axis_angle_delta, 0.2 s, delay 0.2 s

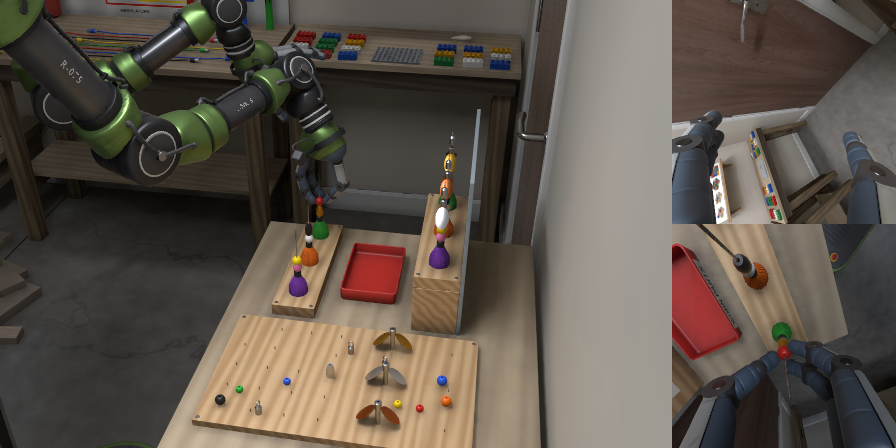R 592 -8 96, -3 5 -100, -61 79 6, 6, tips 0 -13 145, 12 13 147, -12 7 146. L 642 222 226, 83 0 -56, -56 0 -83, 126, tips 0 75 145, 12 -74 147, -12 -74 147. Base. Camera 126 -1176 826, 33 78 -53, 92 -40 -1

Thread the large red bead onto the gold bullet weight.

right position: 0.0 0.0 0.0; gripper: 0.8; thumb: 0.0 -0.2 0.0; index: 0.0 0.2 0.0; middle: 0.0 0.2 0.0
left position: 0.0 0.0 0.0; rotation: 0.61 0.79 0.01 0.1
base: 0.0 0.0 0.0
